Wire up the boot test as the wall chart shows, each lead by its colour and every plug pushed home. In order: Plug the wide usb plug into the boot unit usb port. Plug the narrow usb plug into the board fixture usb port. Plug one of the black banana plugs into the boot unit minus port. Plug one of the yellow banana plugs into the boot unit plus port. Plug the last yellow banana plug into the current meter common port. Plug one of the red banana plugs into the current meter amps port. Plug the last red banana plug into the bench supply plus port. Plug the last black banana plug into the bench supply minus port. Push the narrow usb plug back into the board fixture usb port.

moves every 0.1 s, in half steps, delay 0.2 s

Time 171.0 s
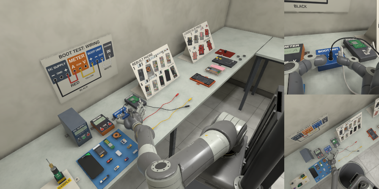C540 R459704452455526585588501547021t500477658i530623658m500521660r470625657e508634311

hold
hold
hold
R501494494t500499500
R504488491498500500500
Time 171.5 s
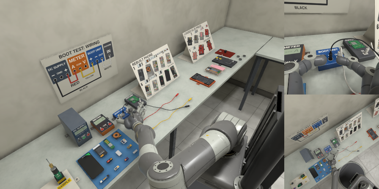C540 R459704452455525585588501547020t500477658i530623658m500521660r470625657e508635311

R505488493491504504500e507462505
R507492497482506509500e504438519
R506496499471508511500e504408544
R507498503463510513500
R507498505461510511500
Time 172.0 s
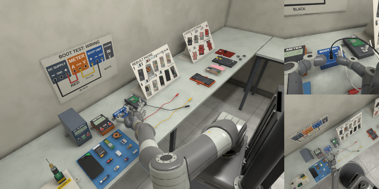C540 R460701450456534583590512542021t500476658i530623658m500521660r470624657e510621315

R507500505462508507500
R507500503462508507500r500500499
R509500504460508505500
R514500503459506502500r500501498
R514500501459506502500r500503497
